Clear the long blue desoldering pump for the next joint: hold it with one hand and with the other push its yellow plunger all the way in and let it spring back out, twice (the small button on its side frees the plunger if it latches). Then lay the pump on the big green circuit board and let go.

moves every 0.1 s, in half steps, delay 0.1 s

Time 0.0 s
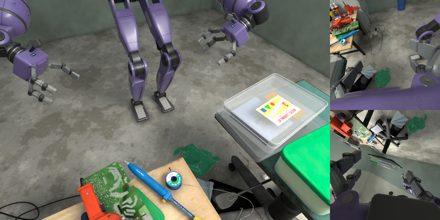C547 R420619387581551471523518596128e371554483 L552622443425559469461498592128e567582541

hold
E509494
E531479
E554464
E563458
E550466
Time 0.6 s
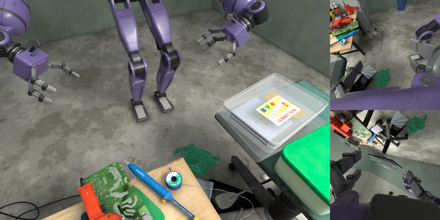C547 R420619387581551471523518596128e371554483 L552622443425559469461498592128e567582541

hold
hold
hold
hold
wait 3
L500498500
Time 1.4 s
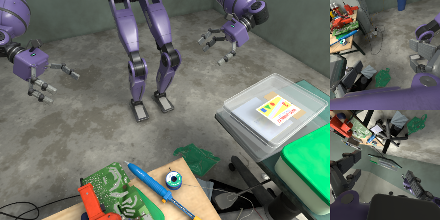C547 R421619387581551471523518596128e371554483 L552622443425559469461498592128e567582541

R500498500e497502501 Le502506501
Re495506502 Le504512502
Re492508503 Le504518502
Re490510504 Le506522502
R500498500e490512504 Le508526501
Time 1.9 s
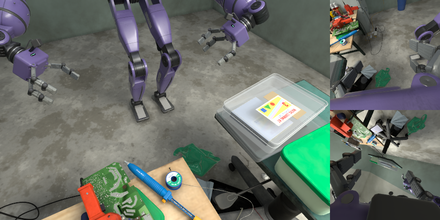C547 R420619387581551471523518596128e369556483 L552622444425559469460498592128e568586541

Re489514506 Le508530501
Re487514505 Le508532501
Re487514505 L500498500e509534499
Re490516504 Le509534499
Re490516504 Le510534498
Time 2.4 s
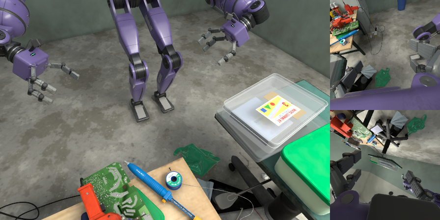C547 R420619387581551471523518596128e366560485 L552622444425559469460498592128e570595542

Re490516504 Le512534498
R500500500e490516504 Le512536497
Re492516503 Le510536496
Re492514503 Le510532496
R500500500e495512502 L500500500e510526498
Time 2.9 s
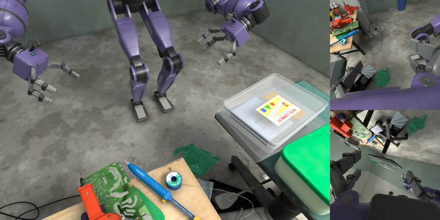C547 R420619387581551471523518596128e363564486 L552622443425559469460498592128e573604541

R500502500e497510503 L500502500e508522497
Re497510501 Le506516496
hold
R500502500
R500502500
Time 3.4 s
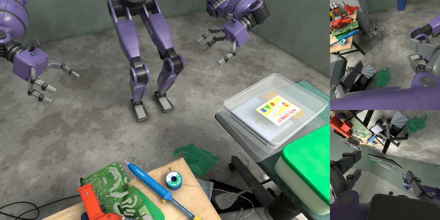C547 R420619387581551471523518596128e362565486 L552622443425559469461498592128e574607540

hold
hold
R510502491491496505460
R523502481479490513460
R539502469464482524460 L500502500
R553504457451476534500
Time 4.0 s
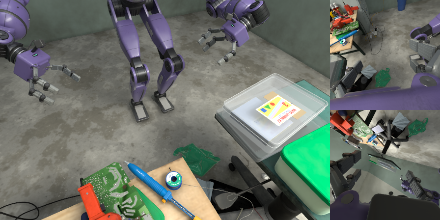C547 R424619384579553470516530594128e363567483 L552622443425559469461498592128e574607540

R564506447442472540500
R567508444440468544460
R570510443441466547460
R570512443442464549460
R570514443444462550460
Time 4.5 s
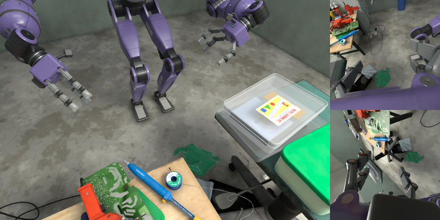C547 R442622370567563460470572563081e365568467 L552622444425559469461498592128e574607540

R570516443448462552471
R570520443451460553500
R568524442453458556500
R568526442456458557500
R568528442458456558500
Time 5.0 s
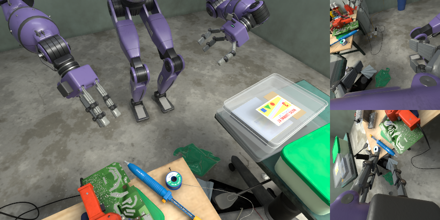C547 R461627354551570450421561507044e374571443 L552622444425559469460498592128e574607540

R568532442462454560500
R567534444465454561500
R567536444467454562500
R567538444470454561500
R566538447475456559500
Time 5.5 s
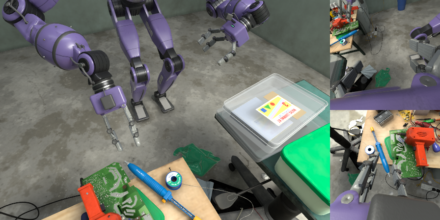C547 R480636339532575443410504456044e394576420 L552622444425559469460498592128e574607540

R559536453481460555500
R543530464487470542500
R527520477491480527500
R513510490496490514500
hold
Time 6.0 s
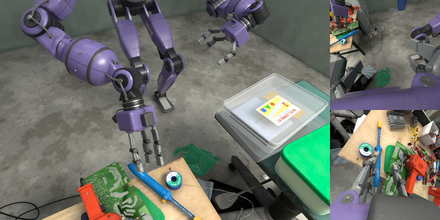C547 R492643328520576439433465435044e410577409 L552622443425559469461498592128e574607540

hold
R499502502
hold
hold
R498506499508500501500
R498514499516500504500
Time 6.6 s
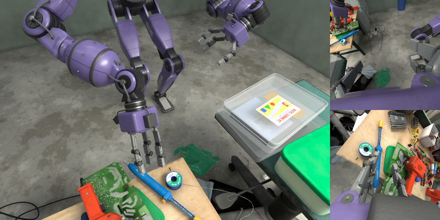C547 R492644329519578441434466434044e411577409 L552622444425559469461498592128e574607540

R494522498528500510500
R494532500540500513500
R491534496548502514500
R491540501552502515500
R492536499550500515500
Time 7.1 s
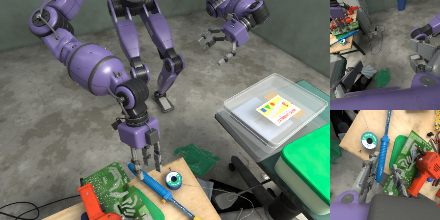C547 R490652328508596473436484425044e425573400 L552622444425559469460498592128e574607540

R493538501544500514500
R496538500532500511500
R496540500521500507500
R496538500509502504500
R496536500e526510500
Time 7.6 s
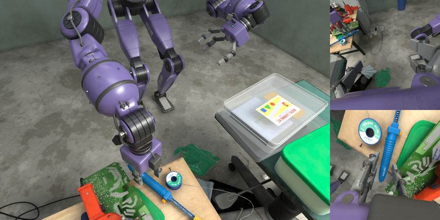C547 R489663328500600501437501423044e448573396 L552622443425559469460498592128e574607540

R498528499e513510501
R501518498498500499460
R499508497500500500460
R498504499499500502460
hold
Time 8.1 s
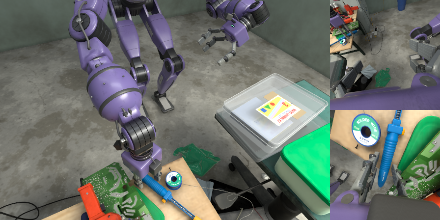C547 R489667328500600500437500423042e451574396 L552622444425559469461498592128e574608540

R499502502500500500460
R498502499500500500470
R498502499
hold
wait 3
R500492500
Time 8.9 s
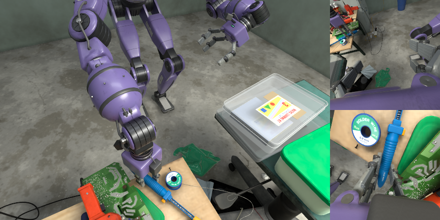C547 R489667328500600500437500423027e450574396 L552622444425559469461498592128e574608540

R500478500
R500454500
R497436503498498499500
R488428512492490499500
R478432527484482497500 L499500497498500499460
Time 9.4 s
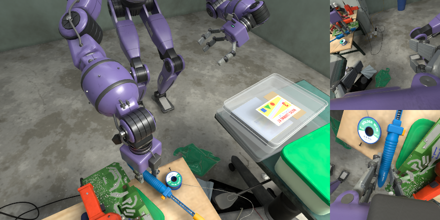C547 R488656328500600498438498422027e437571395 L552622443425558469461498592128e574608540

R465444542473474497500 L493498486496498494460
R456458553468466499500 L486496472492496488460
R451464560464462498500 L478496449486494477500
R451466560464462498500 L469496428481492468460
R452466562464462498500e388442548 L464494415477492462460
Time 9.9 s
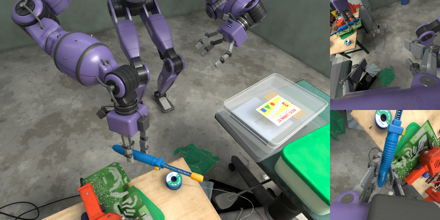C547 R478643341506595469462474411027e402563405 L549622435434565462458510590091e573610535

R453466560461462499500e399434549 L463492408476492459466
R453466560461462499500 L462490406477490456500
R453466560462462497500 L460490405478490454500
R454466557464464498500 L460490405478492454500
R460470553468466499500 L460490409482494455500
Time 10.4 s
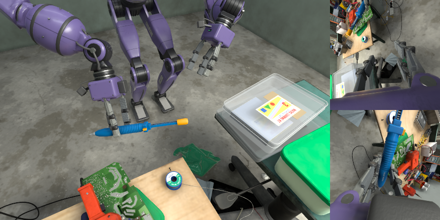C547 R465633358523578442492442419027e378545419 L538619410466575444463544582053e568613516

R471478538476474501500 L454494420486494461500
R482486523483484499500 L446500432489494469500
R490494509 L440506451493496480500
R497500503498498499500 L440510468498498490500
R500500500 L453512482
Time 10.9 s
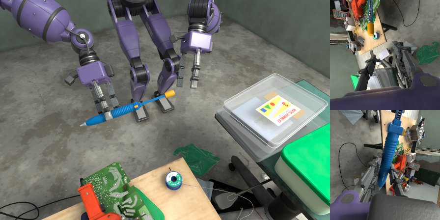C547 R459629365534568435505430429027e372538425 L524619392490575435475561575054e556615499

L470508489
L484504496
hold
hold
hold
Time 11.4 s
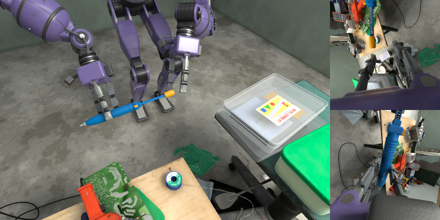C547 R459629365534568435505430429027e372538425 L518620390490575435475561575054e553615498

hold
L493502497498502499500e503498497
L485504494e499498497
L483504495e493500497
L480504496e489502495
L469508491e481502490
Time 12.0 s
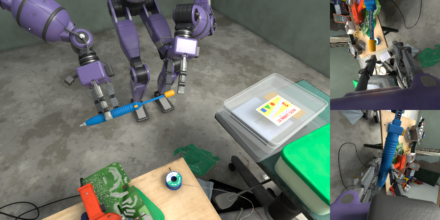C547 R459629365534568435505430429027e372538425 L515621389490575434476562574054e552615497

L456510486e471502486
L442512484e466500483
L436514482e465500481
L433514483e463498480
L431514484e463498480
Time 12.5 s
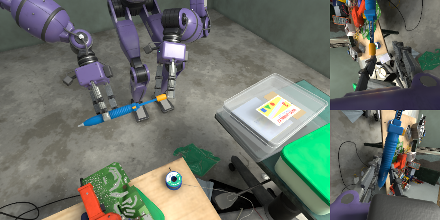C547 R457629365532568435505430429027e372537425 L505625385492575434474562574054e543615493

L431512484e465496481
L433512485e467494480
L437510484e473494482
L440510488e477494482
L446506490
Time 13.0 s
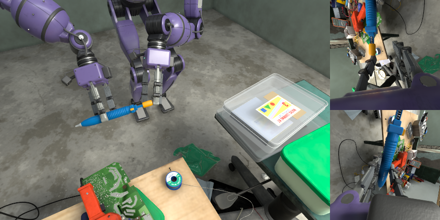C547 R455630364530569434505430429027e372537425 L494628381494575434473563573054e535614489

L451504492
L459502494
hold
hold
L465500496
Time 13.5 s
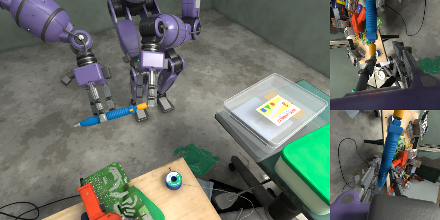C547 R455630364529569434505430429027e372537425 L491629380495575434472563573054e533614489

L460502496
L460500496
R533490510
hold
hold
L498488510
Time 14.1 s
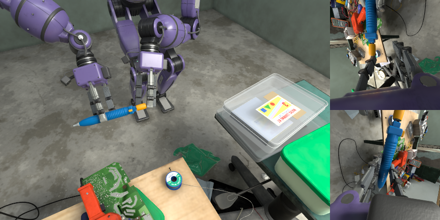C547 R455630364529569434505430429027e372537425 L490629380495575434472562573055e533614488

L530478521e545504512
L536478522e549504512
L537484511e540502508
L532486496500508500500e531498498
L524482484499508502500e528494486
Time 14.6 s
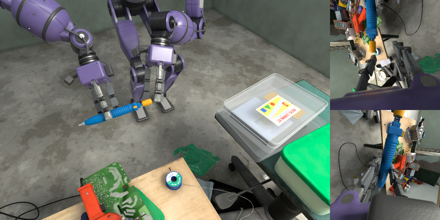C547 R459629365534568435505430429027e372538425 L499625384490575434475562574054e542615491

L514478471498512506500
L505478463497518507500
L486490466496524509500
L466502473493526510500
L441512475493528512500
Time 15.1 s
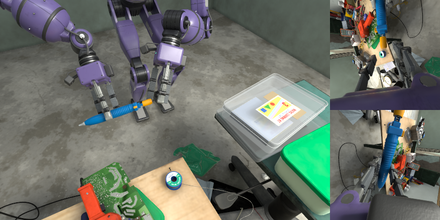C547 R459629365534568435505430429027e372538425 L499621376475572435483563576054e547612485

L426518475495526513500e496490479
L432516480496520509500
L453512487496514505500
L472508495498508504500
L484502497
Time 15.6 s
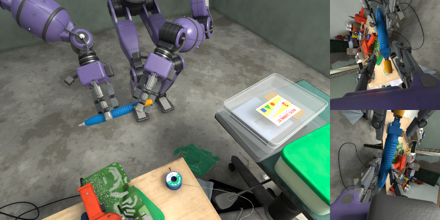C547 R459629365534568435505430429027e372538425 L484624370458566438493565575054e545610480

L492500499
hold
hold
L500500500500500500468
hold
hold
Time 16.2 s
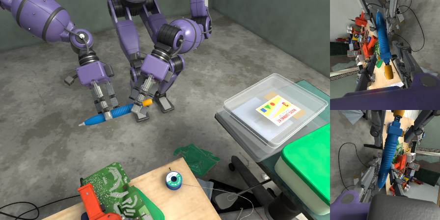C547 R459629365534568435505430429027e372538425 L482624370457566439493565576054e545610480

hold
hold
hold
L501500498498500499521
hold
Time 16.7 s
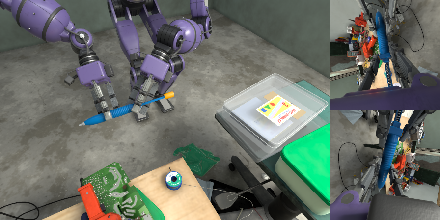C547 R459629365534568435505430429027e372538425 L482625370457566439493565576033e545610480

hold
hold
hold
L499500502
L499500502
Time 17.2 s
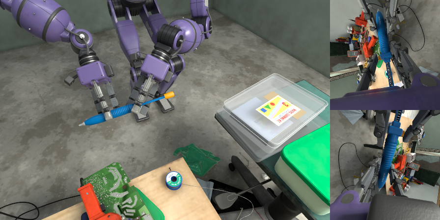C547 R459629366534568435505430429027e372538425 L482624370457566438493566575054e545610480

hold
L504500502
L517496505500498500500
L537492511501496498500
L562486518503490497500e532504518
